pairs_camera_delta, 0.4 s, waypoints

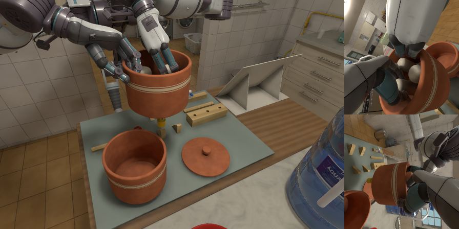R -120 -105 509, 55 83 10, 67 -51 54, 2, tips 23 49 152, 30 72 153, 6 72 157. L -19 -140 600, 32 63 71, -37 -60 71, 39, tips 22 -29 153, 32 -87 154, 6 -91 155. Base. Camera 656, 2 -77 -64

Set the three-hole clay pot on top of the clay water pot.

R: position x=-3 y=-5 z=-2 rotation rx=-0.3 ry=+0.4 rz=-0.3 grip=-2 thumb thumb_x=+3 thumb_y=+26 thumb_z=-12 index index_x=+0 index_y=-14 index_z=-6 middle middle_x=+1 middle_y=-18 middle_z=-9 | L: position x=+1 y=-5 z=+0 rotation rx=+0.4 ry=+0.1 rz=-0.3 grip=-15 thumb thumb_x=-2 thumb_y=-29 thumb_z=-9 index index_x=-2 index_y=+18 index_z=-5 middle middle_x=+1 middle_y=+15 middle_z=-5 | base forward=+3 left=+2 turn_left=-0.6
